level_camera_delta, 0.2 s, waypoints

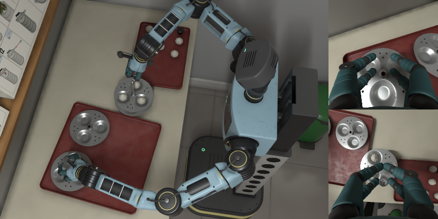R -98 1414 856, -32 95 4, 7 -1 100, 0, tips 19 -6 130, 19 7 131, -19 17 131, -19 -16 131. L -357 1573 506, -59 67 44, 60 0 80, 28, tips 19 22 131, 19 -22 131, -19 -23 131, -19 23 131. Base. Camera 2390, 2 90 44, 100 -3 0

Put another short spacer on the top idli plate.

R485501479499474502500t500502499i500496499m500496499r500504499 L500500500t500500499i500500499m500500501r500500500 B500500500
